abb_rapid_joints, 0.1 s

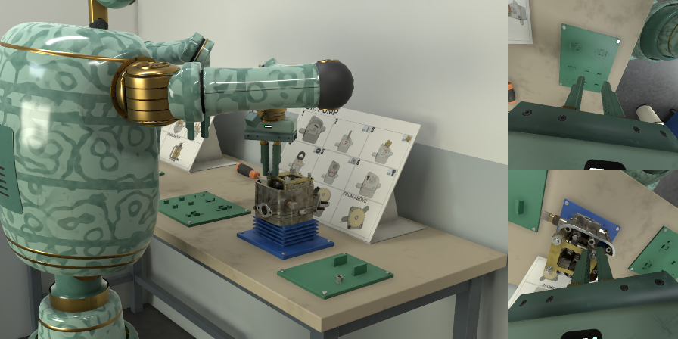R joints 101 35 -97 115 -121 102 10, 421 -120 173, 1 0 -100, -62 78 0, 12. L joints 93 41 -80 123 133 -122 33, 394 149 212, 0 1 -100, -100 0 0, 30. Torso joints 317. Base. Camera -551 -1404 606, 57 78 -26, 81 -58 1
T_ROB_R: MoveAbsJ [101.5,35.1,-96.8,115.4,-121.4,101.8,10.2], vmax, fine, tool0;
T_ROB_R: g_MoveTo 12.2;
T_ROB_L: MoveAbsJ [93.3,41.1,-79.8,122.8,133.1,-122.1,33.5], vmax, fine, tool0;
T_ROB_L: g_MoveTo 30.0;
Set_torso [316.6];
Set_base [0.0,0.0,0.0];

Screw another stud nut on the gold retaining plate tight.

T_ROB_R: MoveAbsJ [98.4,35.1,-92.8,115.4,-124.9,106.3,34.2], vmax, fine, tool0;
T_ROB_R: g_MoveTo 0.2;
T_ROB_L: MoveAbsJ [93.6,41.1,-79.7,123.0,133.3,-122.1,33.6], vmax, fine, tool0;
Set_torso [315.3];
Set_base [0.0,0.1,0.0];
